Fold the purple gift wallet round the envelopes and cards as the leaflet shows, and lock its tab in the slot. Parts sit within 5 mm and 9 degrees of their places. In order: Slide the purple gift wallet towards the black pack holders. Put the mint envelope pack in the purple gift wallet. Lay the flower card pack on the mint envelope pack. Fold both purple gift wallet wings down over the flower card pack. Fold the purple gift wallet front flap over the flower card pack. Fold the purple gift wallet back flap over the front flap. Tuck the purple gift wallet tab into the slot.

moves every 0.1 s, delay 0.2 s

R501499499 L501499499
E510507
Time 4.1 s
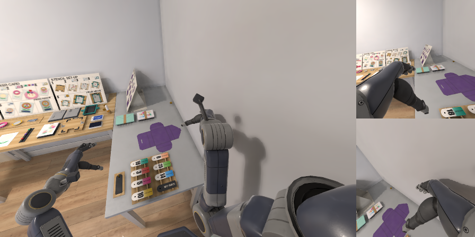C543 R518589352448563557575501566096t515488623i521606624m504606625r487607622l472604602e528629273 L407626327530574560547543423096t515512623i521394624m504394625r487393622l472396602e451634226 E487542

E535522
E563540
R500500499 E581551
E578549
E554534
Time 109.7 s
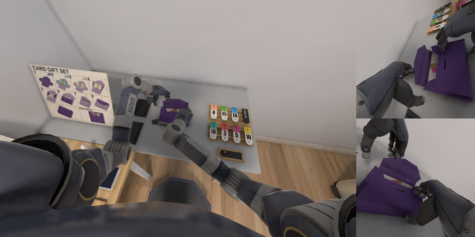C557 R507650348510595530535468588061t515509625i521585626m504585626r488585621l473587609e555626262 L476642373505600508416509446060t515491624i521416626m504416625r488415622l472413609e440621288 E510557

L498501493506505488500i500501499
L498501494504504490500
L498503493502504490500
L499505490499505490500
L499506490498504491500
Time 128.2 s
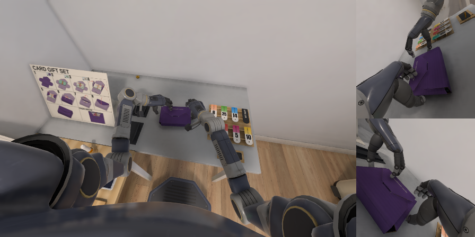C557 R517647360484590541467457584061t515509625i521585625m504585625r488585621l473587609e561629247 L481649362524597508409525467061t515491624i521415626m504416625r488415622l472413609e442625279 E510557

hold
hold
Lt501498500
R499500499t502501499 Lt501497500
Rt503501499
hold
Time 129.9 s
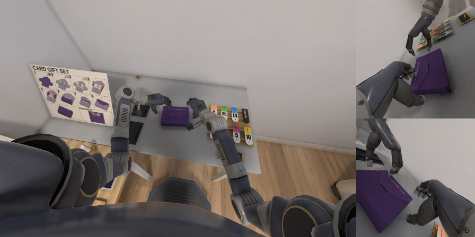C557 R520644360484590541467457584060t516509625i521585625m504585625r488585621l473587609e562629246 L479646362524597509409525467060t515491625i521415626m504416625r488415622l472413609e442625279 E510557

R501498498 L500498499
R503489495 L497489496e495499501
R505480492t500498500i500502500m500502500r500503500l500502500 L495480492t500501500i500499500m500498500r500499500l500499500
R505478490500499500500 L495479491501498499500
R505481489500498500500t500496500i500504500m500504500r500504500l501500500 L495483491501495498500t500504500i500497500m500496500r500497500
R504485489500498500500t500495500i500504500m500504500r500504500l500503499 L495487491501492498500t500503500i500497500l501499500
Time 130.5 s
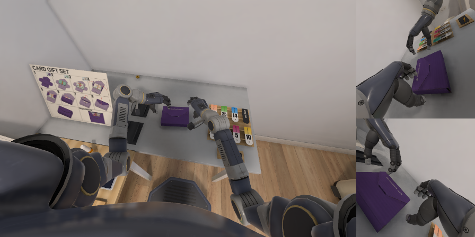C557 R521639357484590541467456584062t515508625i521586625m504586625r488586621l472589609e562629245 L477640360524597509409525467062t515491625i521415626m504415625r488414622l472412609e441625278 E510557

R504487488499498500500 L496490490502489497500t500504500i500496500m500496500r500496500l500496499
R503487487499498500500t500494500i500505500m500506500r500505500l499506498 L495489488503487497500t500504500i500496500m500496500r500496500l500495498
R503486487500498500500t500496500m500504500 L494487487503485496500t500505500i500495500m500496500r500495500l500495498
R503487488500498500500t500493500i500507500m500507500r500507500l500506498 L493486487503484496500t500506500i500495500m500495500r500495500l500495498
R503488488499498500500t500496500i500504500m500504500r500504500l500503499 L493486487503484496500i500496500r500496500
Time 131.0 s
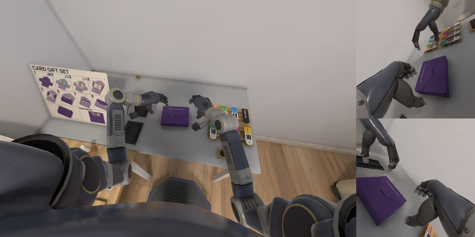C557 R523631351483590539464457583075t515502625i521592625m504592625r488592621l472594608e561630243 L474633355526595518419532451072t515497625i521410626m504409625r487409622l473409608e445629267 E510557

R503489489499498499500t500494500i500506500m500506500r500506500l500504498 L492487487503485496500t500505500i500495500m500494500r500495500l499494497
R502490491 L492487487502486496500t500504500i500495500r500495500l499496498
R501494494500499500500 L494490489502488497500t500504500i500496500m500496500r500495500l500496498
L495493493502491498500
L497496496r500499500
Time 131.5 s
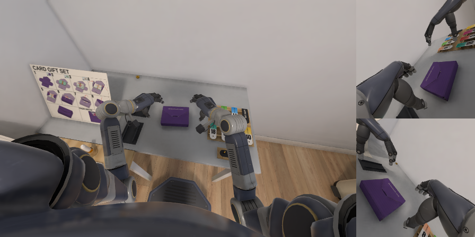C557 R524625346482591538461458582091t515494625i521600625m504599625r488600621l472598606e560630242 L470626349527591530439540432088t515505625i521401626m504402625r487401622l473404607e451630253 E510557

hold
L500499499500500500500
hold
Rl500502499
hold
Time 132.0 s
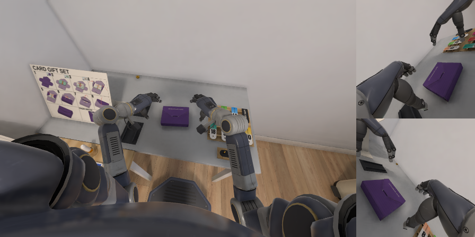C557 R524625346482591538461458582091t515493625i521600625m504600625r488600621l472598606e560630242 L469624347526591533444542429091t515506625i521400626m504401625r487400622l473401605e452630251 E510557

hold
R500499499
hold
hold
hold
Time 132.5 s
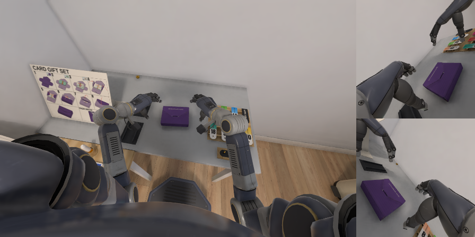C557 R524625346482591538461458582091t515493625i521600625m504600625r488600621l472599605e560630242 L469624347526591533444542429091t515506625i521400626m504401625r487400622l473401605e452630251 E510557

hold
hold
hold
hold
hold
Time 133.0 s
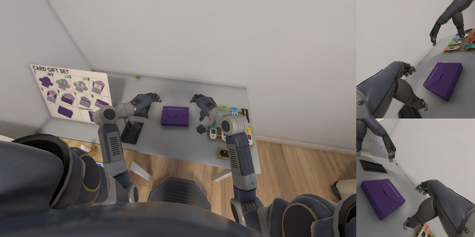C557 R524624346482591538461458582091t515493625i521600625m504600625r488600621l472599605e560630242 L469624347526591533444542429091t515506625i521400626m504401625r487400622l473401605e452630251 E510557

done
